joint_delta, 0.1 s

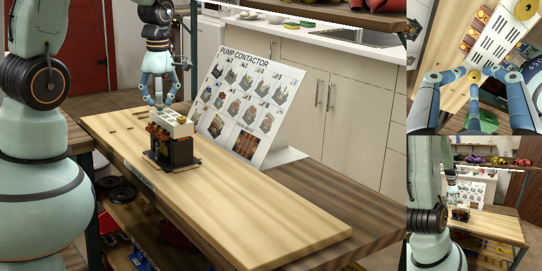R joints -15 4 130 -3 39 -165, 321 87 172, 0 0 -100, -100 -5 0, 36, tips 0 -26 146, 23 13 146, -23 13 146. Torso joints 283. Base. Camera -238 -1069 589, 48 79 -37, 86 -52 0

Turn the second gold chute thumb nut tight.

R500503501500496501501t500500500i500500499m500500500
